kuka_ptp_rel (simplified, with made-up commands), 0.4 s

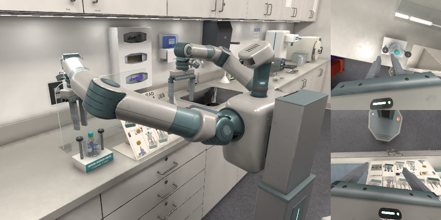R joints 116 6 -79 101 -62 98 -81, 435 79 235, 0 0 -100, 0 100 0, 128. L joints -20 115 30 88 114 -98 -139, 499 591 212, -1 -1 -100, 51 -86 0, 37. Torso joints 636. Base. Camera -454 902 615, 73 -59 -34, -63 -78 0

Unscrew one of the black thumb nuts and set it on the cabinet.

L: PTP_REL {A1 -2.13, A2 0.04, A3 0.52, A4 -0.70, A5 -0.52, A6 1.20, A7 -7.71}
